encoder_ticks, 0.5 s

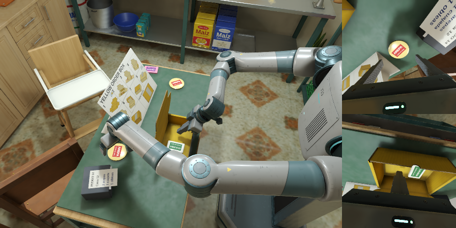R joints 65 20 -83 113 37 -96 86, 612 -17 63, 50 0 -86, -1 100 -1, 0. L joints 83 16 -89 45 86 -64 -1, 878 148 96, 30 -17 -94, 50 87 0, 118. Torso joints 737. Base. Camera 524 606 1004, 13 -60 -79, -97 -24 2
2788,2272,1101,3328,2468,955,3024,0,2990,2230,1031,2561,3029,1320,2040,118,737,0,0,2048

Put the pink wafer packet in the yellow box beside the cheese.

2760,2273,1086,3306,2432,987,3020,2,2990,2230,1031,2560,3029,1320,2039,118,737,0,0,2048
